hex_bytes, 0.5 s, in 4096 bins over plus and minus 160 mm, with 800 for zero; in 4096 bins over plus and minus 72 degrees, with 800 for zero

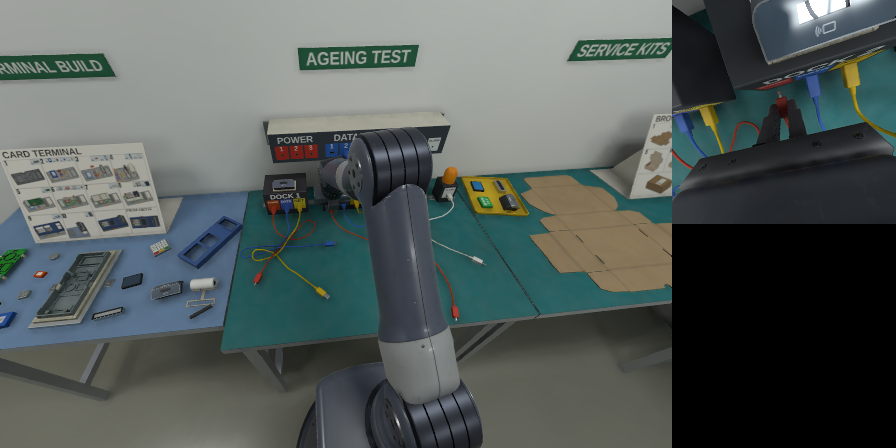R -14 606 638, -4 93 36, 99 0 11, 13. Base. Head -6 47. Camera 654, 0 73 68, 100 0 0

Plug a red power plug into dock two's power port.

915800864800800800FF07FB800800800800
